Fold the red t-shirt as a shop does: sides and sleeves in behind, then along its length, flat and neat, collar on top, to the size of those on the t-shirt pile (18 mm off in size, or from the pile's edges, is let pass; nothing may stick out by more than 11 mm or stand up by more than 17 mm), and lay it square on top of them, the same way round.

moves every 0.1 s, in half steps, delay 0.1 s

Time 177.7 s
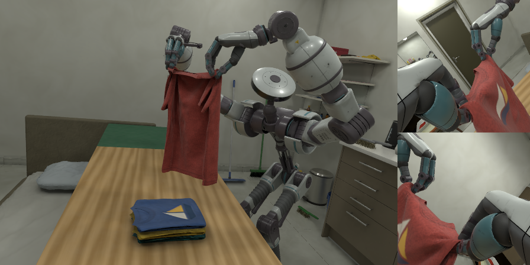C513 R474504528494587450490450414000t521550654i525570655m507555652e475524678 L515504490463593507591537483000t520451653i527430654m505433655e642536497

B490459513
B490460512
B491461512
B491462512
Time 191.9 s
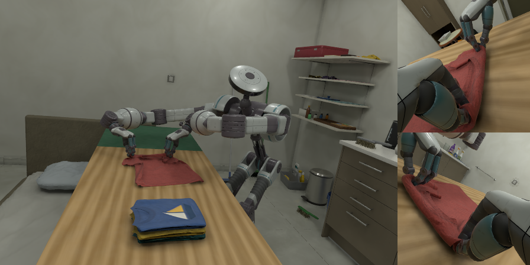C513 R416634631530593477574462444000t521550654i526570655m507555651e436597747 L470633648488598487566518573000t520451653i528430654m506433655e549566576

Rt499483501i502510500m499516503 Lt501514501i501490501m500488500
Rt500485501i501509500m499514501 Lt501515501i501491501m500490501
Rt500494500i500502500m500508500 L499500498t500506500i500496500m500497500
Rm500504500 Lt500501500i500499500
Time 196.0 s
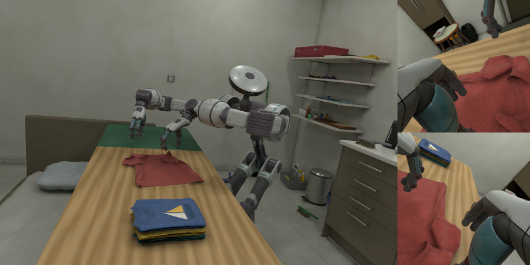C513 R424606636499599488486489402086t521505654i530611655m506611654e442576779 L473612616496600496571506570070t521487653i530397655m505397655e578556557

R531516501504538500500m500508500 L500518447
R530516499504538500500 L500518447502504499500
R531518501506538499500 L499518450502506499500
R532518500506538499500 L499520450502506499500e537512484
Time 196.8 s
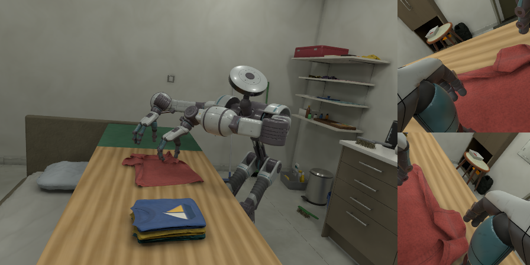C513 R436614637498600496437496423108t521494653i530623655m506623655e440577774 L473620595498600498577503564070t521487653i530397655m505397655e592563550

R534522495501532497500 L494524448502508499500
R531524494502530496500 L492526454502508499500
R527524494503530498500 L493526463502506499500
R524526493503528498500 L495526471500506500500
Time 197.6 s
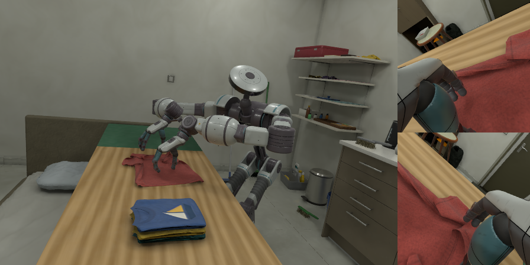C513 R447623635500600499410499456108t521494654i530623655m506623655e435582757 L471630581500600500583500556070t521487653i530397655m505397655e599570548

R503530498501508502500e498506488 L500530500498500501500
R502530496 L501528502
R501520497499500503500 L501518502
hold
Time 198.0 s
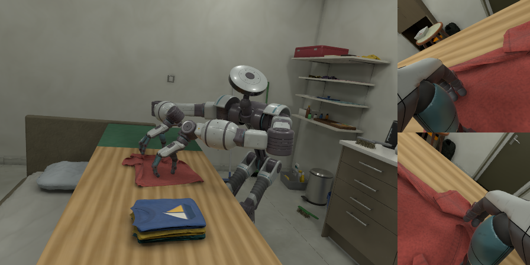C513 R448629634499600500407499463108t521494654i530623655m506623655e435584754 L471636581499600499583501556070t521487653i530397655m505397654e599572548

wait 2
Lm501499500
Lt501500500i500500499
R499502498
L500510500
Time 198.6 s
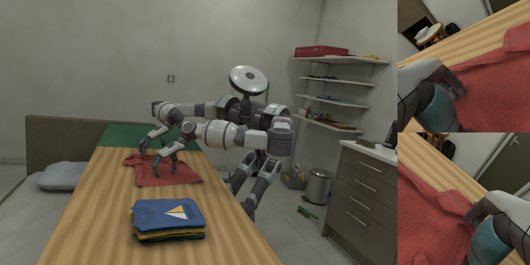C513 R448630634498600499407498462108t521494654i530623655m506623655e435584754 L471636581499600499583501556070t521487653i530397654m506396654e599573548

R497502499
hold
Li499500501
hold
R499502498 Lt501501500m500500501
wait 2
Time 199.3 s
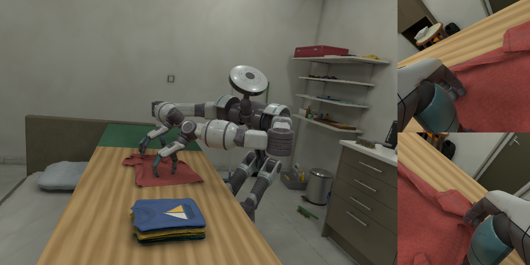C513 R448630634498600499407498462108t521494654i530623655m506623655e435584754 L471636581499600499583501556070t521487653i529397655m506397655e599573548

R499506498
R501512497 Lm499499500
R501516497 Li501500500
R501516497 Lt502500500
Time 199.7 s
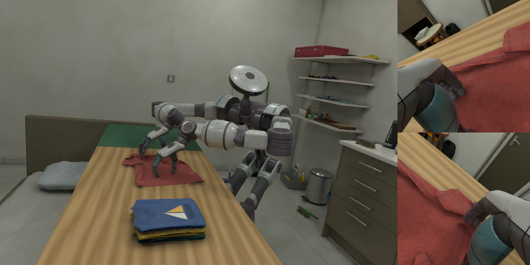C513 R448632634498600499407498462108t521494654i530623655m506623655e435585754 L471636581499600499583501556070t521488653i529397655m506397655e599573548

R499518498
R499516498
R499514498 Li500499499
R501510497
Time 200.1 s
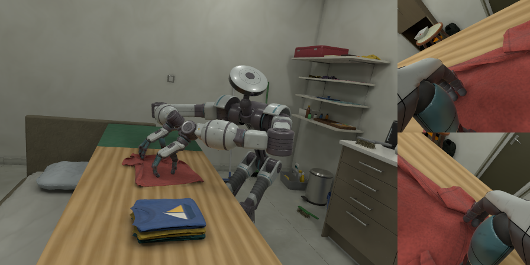C513 R448635634498600499407498462108t521494654i530623655m506623655e435586754 L471636581499600499583501556070t521487653i530397655m505397654e599573548

hold
R499504498t501499500 Lm501500500
Lt502500501
Li500500501
hold
Li500501501m500500501
Li500501500
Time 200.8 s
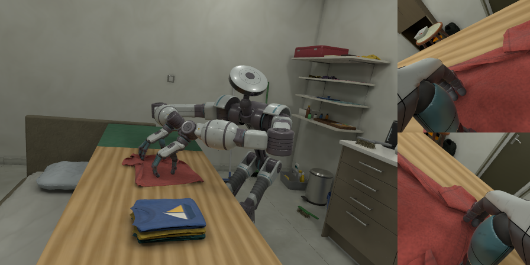C513 R448636634498600499407498462109t521493653i530623655m506623654e435587754 L471636581500600499583501556070t521487654i530396655m506397654e599573548

hold
Rt501500499
hold
R497504506 Lt502500500
R494506513502500499500
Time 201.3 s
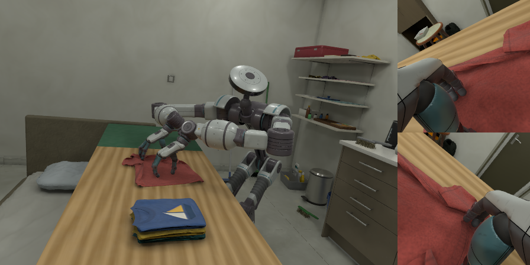C513 R448636634498600499407498462109t522493653i530623655m506623654e435587754 L471636581499600499583501556070t521487654i530397655m506397655e599573548

R490506519 Lm499499500
R490504522
R489504525t499501501
R488502528 Lt501500500m500499500
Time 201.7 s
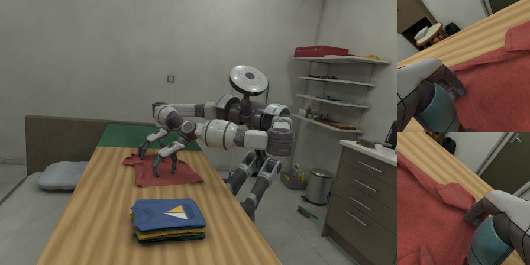C513 R447636638499600500407499462109t522493653i530623655m506623654e436586758 L471636581499600499583501556070t521487653i530397655m505397655e599573548

R486502531
R485504534t498500500e509486541 Lt501501499
R484504537t498500500
R483502539
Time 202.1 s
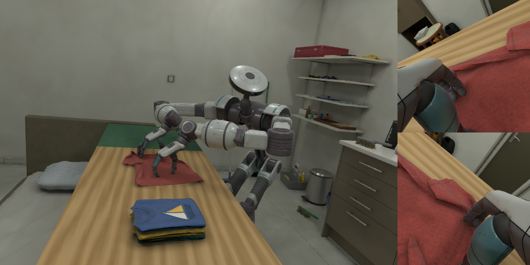C513 R444636644499600500407499462109t522493653i530623655m506623654e438585765 L471636581499600499583501556070t522488653i530397655m505397654e599573548

R481502543 Lt501500500
R481504543 L500510500500500500500
R482504545t498500500 Lt501500501
R482504545
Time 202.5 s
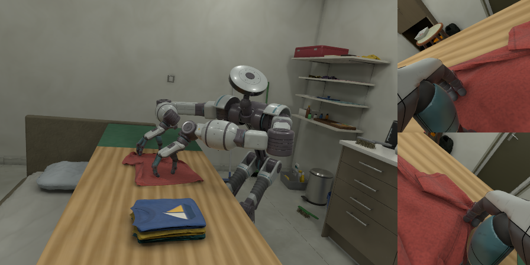C513 R441636653499600500407499462109t522493654i530623655m506623654e441582775 L471636581499600499583501556071t522488652i530397655m506397654e599573548

R481504548500498500500
R479504549 Lt500500501i499500500m501500501
R481500548500496500500t501500500
R483500547
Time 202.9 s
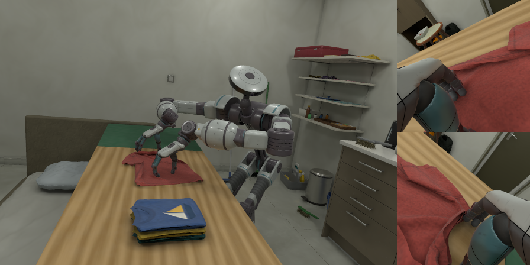C513 R437637663499600500408499461109t520493653i530623655m506623654e445580787 L471636581499600499583501556070t522487654i529397655m506397655e599573548

R483500542500496500500 Li500499500
R481500536500496500500 Lm500499500
R482490529500494500500
R482478524500490500500 Lt500500499i501500500
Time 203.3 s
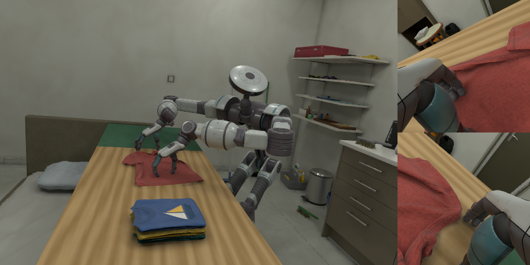C513 R433636671499600500409499458109t521493653i530623655m506623654e451576798 L471636581499600499583501556070t522487654i529396655m506397655e599573548

R486472515500488500500
R486470508500488500500
R489472501500488500500 L500510500
R490474499500486500500
